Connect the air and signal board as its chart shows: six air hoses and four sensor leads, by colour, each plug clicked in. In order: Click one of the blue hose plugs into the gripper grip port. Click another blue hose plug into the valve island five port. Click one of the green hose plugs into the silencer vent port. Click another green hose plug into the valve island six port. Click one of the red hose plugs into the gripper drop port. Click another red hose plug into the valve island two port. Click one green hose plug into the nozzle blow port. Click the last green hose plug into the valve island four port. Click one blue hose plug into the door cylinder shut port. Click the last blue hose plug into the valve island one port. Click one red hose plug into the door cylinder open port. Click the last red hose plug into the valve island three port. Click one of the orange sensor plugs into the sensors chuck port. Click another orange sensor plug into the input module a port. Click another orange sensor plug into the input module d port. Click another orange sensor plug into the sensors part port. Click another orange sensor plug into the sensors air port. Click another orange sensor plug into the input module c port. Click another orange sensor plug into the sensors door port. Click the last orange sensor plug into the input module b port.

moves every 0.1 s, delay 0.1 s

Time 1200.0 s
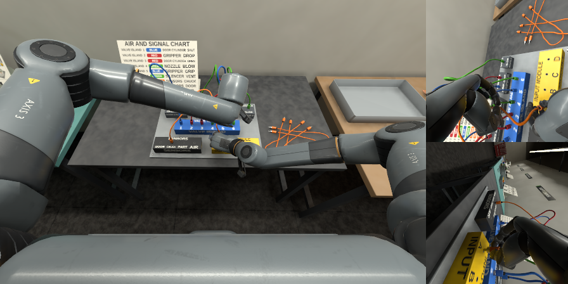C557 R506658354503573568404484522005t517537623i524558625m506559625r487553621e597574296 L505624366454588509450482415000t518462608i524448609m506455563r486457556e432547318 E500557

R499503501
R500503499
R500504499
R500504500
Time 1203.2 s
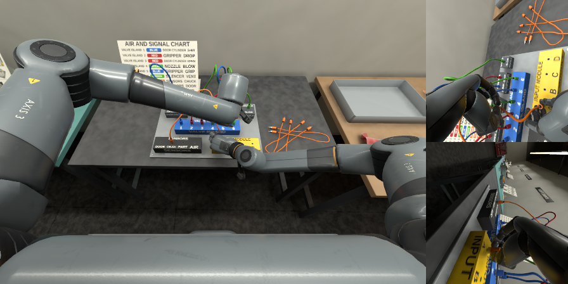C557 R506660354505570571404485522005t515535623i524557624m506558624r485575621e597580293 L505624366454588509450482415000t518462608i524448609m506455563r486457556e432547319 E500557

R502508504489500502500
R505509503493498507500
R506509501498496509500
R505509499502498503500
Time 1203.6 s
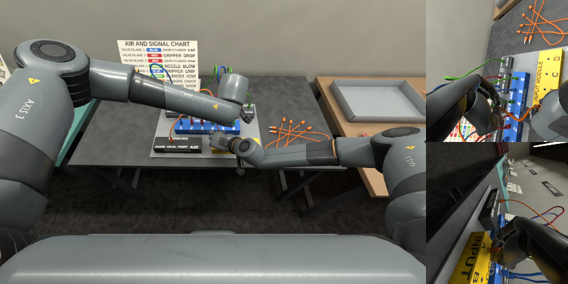C557 R506661355504578563404486524006t515535624i524557624m506558623r485575621e598578293 L505624366454588509450482415000t518462608i524448609m506455563r486457556e432547318 E500557

R503510497505501497500
hold
R502508499
R501504499
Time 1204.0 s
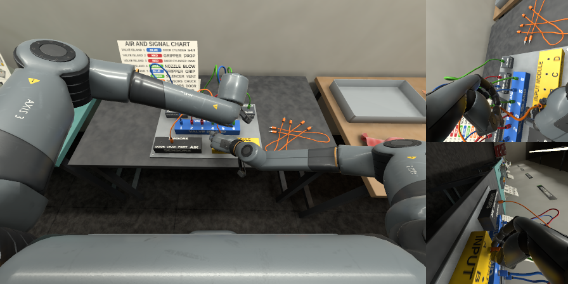C557 R506661355502574567404483522006t515536623i524557624m506558624r485575621e599582291 L505624366454588509450482415000t518462608i524448609m506455563r486457556e432547318 E500557

R501500499
hold
R500501500
hold
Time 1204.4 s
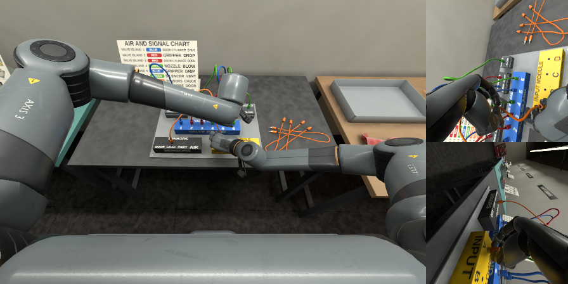C557 R506660354502575566404484522006t516536623i524557624m506558624r485575621e599581290 L505624366454588509450482416000t518462608i524448609m506455563r486457556e432547318 E500557

hold
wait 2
Rt504515495i499493497m500490495r500504500
R501500500t501505498i500498499m500496498r500501500 Lt500497498i500502498m500501503r500501502
Rt500499500i500501500m500501500 Lt500504499i501494499m500502507r500501505
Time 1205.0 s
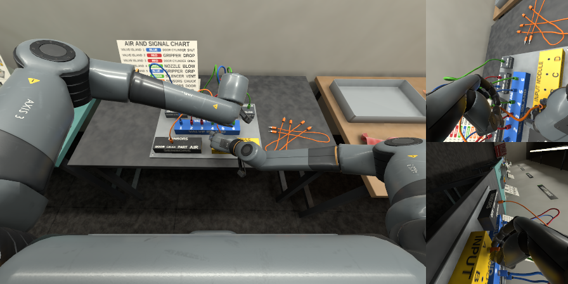C557 R506660354502575566404484522006t516535624i524557624m506558624r485576621e599581290 L505624366454588509450482415000t518462608i524448609m506455563r486457556e432547318 E500557

R501500500501501500500t500499500i500501500m500501500 Lt499509500i501488500m500499508r500502509
Rt500498500i500502500m500502500r500501500 Lt499510500i501488500m500500509r500501508
Rt500498500i500502500m500502500r500503500 Li501492501
Rt501494500i501506500m500505499r499506500 Lt500503500
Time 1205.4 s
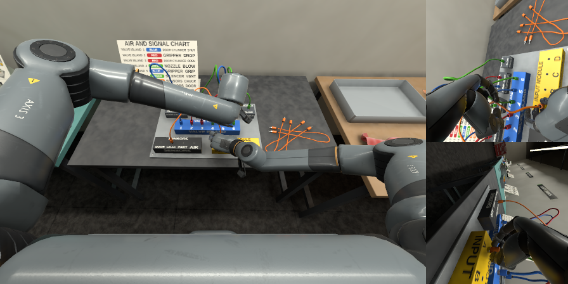C557 R506660354503575567404484522010t515534624i525560624m506561624r485577621e599581290 L505624366454588509450482415006t517469607i525438609m506455571r487460564e432547318 E500557

Rt501493500i501508501m500507500r500504500 Lr500500501
Ri501508501r500501500
Ri500503501m500502501r500498500
Rr500496500
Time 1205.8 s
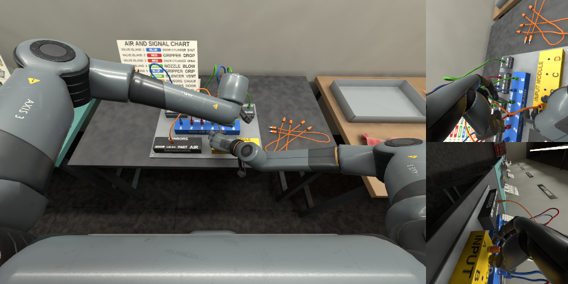C557 R506660354503574567404484522024t516527624i525567625m506567624r484581621e599581290 L505624366454588509450482415010t517472607i526435609m506456575r487459566e432547318 E500557

Ri500499500r500495500 L500499500
R499499498r500495500
R499496495r500495500
R500493492r500495500 L500499499
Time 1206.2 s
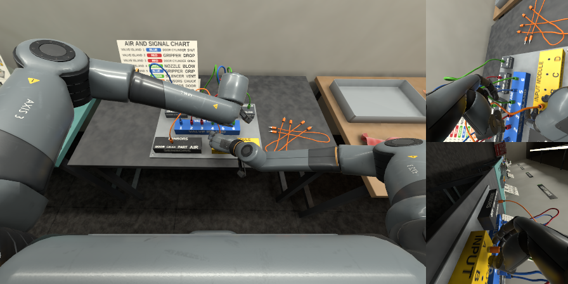C557 R506660354503574567404484522025t516526623i525567625m506567625r485576621e599581290 L505624366454588509450482416010t517472607i526435609m506456575r487459566e432547318 E500557

R500490486r500495500e505489501 L502494499
R499487479r500496500 L505489499
R499485473r500496500 L508483498
R501485470 L509478497
